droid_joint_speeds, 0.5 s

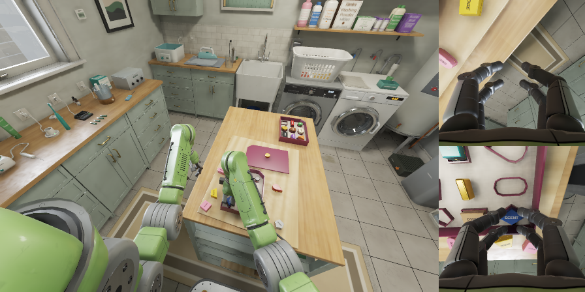R joints -34 7 42 61 124 143 -21, 454 67 58, 0 0 -100, -100 3 0, 17, tips 18 -16 146, 18 17 146, -18 16 146, -18 -16 146. L joints 10 3 53 57 119 149 58, 518 282 87, 0 0 -100, -62 78 0, 30, tips 18 23 147, 18 -23 147, -18 -23 147, -18 23 147. Torso joints 775. Base. Head 15 45. Camera 85 25 748, 69 18 -70, 26 -97 1

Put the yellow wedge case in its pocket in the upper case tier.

[0.25, -0.24, 0.33, 0.03, -0.23, 0.28, -0.22, 0.85, 0.000, -0.002, 0.000, 0.000, 0.000, 0.000, 0.000, 0.002, -0.001, 0.000, -0.003, 0.000, -0.20, -0.15, 0.11, 0.07, -0.06, 0.06, -0.08, 0.76, 0.000, 0.000, 0.000, 0.000, 0.000, 0.000, 0.000, 0.000, 0.000, 0.000, 0.000, 0.000, 0.000, 0.000, 0.000, 0.000, 0.00, 0.00]
